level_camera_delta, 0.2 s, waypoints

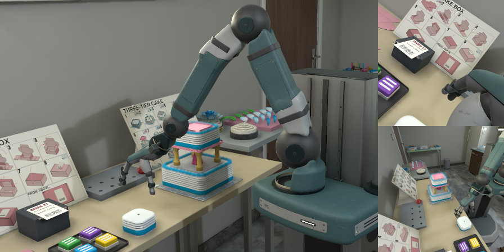R -185 515 1278, -15 98 -12, -82 -5 57, 96, tips 15 -14 122, 21 108 123, 4 108 124. Base. Camera 1413, -1 25 97, 100 5 0

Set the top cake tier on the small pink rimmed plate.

R504537499500500500499t500500500i500500500m500501500 B500500500
